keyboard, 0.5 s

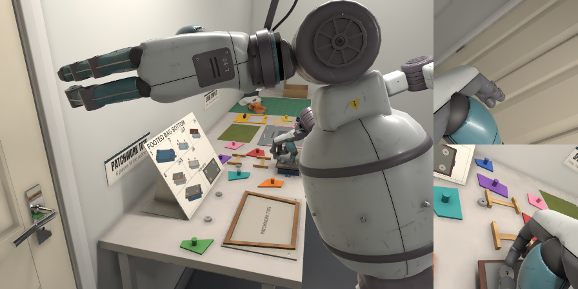R 288 586 1280, 0 100 0, -66 1 75, 7, tips 24 38 133, 27 76 135, 9 56 79. L -119 48 419, -73 9 68, 66 -19 73, 119, tips 21 14 152, 30 -130 154, 6 -130 154. Base. Camera 636, 0 36 93, 100 1 0

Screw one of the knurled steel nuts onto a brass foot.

R> d2 s3 i1 e60 j1 x7
